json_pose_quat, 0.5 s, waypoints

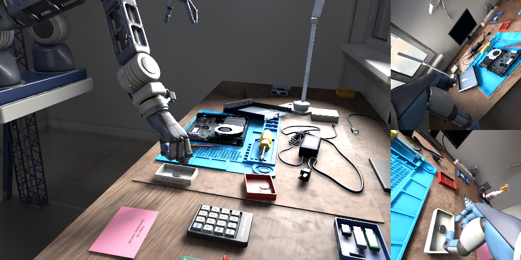R 808 -258 40, 3 -2 -100, 86 -50 3, 13, tips 14 21 91, 14 58 91, 6 36 62, -8 34 55. L 642 261 327, 0 0 -100, -100 0 0, 81, tips 13 10 103, 18 -89 104, 3 -89 105, -11 -90 102. Camera 1026 -882 362, -25 90 -35, 96 28 2
{"right": {"position": [0.808, -0.258, 0.040], "rotation": [0.014, 0.867, 0.499, 0.008], "gripper": 0.013, "thumb": [0.014, 0.021, 0.091], "index": [0.014, 0.058, 0.091], "middle": [0.006, 0.036, 0.062], "ring": [-0.008, 0.034, 0.055]}, "left": {"position": [0.642, 0.261, 0.327], "rotation": [0.001, 0.707, -0.707, -0.001], "gripper": 0.081, "thumb": [0.013, 0.010, 0.103], "index": [0.018, -0.089, 0.104], "middle": [0.003, -0.089, 0.105], "ring": [-0.011, -0.090, 0.102]}}

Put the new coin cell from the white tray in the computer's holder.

{"right": {"position": [0.810, -0.258, 0.004], "rotation": [-0.007, 0.867, 0.498, -0.006], "gripper": 0.014, "ring": [-0.009, 0.033, 0.056]}, "left": {"rotation": [0.000, 0.707, -0.707, 0.000]}}
